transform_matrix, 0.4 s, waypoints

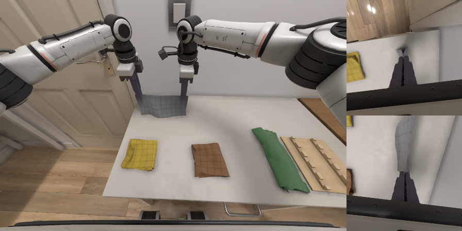R 580 -46 918, 7 0 -100, 100 -4 7, 2. L 589 163 920, 7 -1 -100, 100 -3 7, 2. Base. Head 0 48. Camera 149 0 1261, 67 0 -74, 0 -100 0
right matrix: 0.036 0.997 0.067 0.580 0.999 -0.036 0.002 -0.046 0.005 0.067 -0.998 0.918; gripper: 0.002
left matrix: 0.032 0.997 0.067 0.589 0.999 -0.031 -0.010 0.163 -0.008 0.067 -0.998 0.920; gripper: 0.002
base: 0.000 0.000 0.000
head: 0.002 0.839

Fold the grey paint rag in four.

right matrix: 0.035 0.995 0.095 0.569 0.999 -0.036 0.003 -0.046 0.007 0.094 -0.996 0.939; gripper: 0.000
left matrix: 0.032 0.995 0.093 0.576 0.999 -0.031 -0.007 0.164 -0.004 0.094 -0.996 0.941; gripper: 0.000
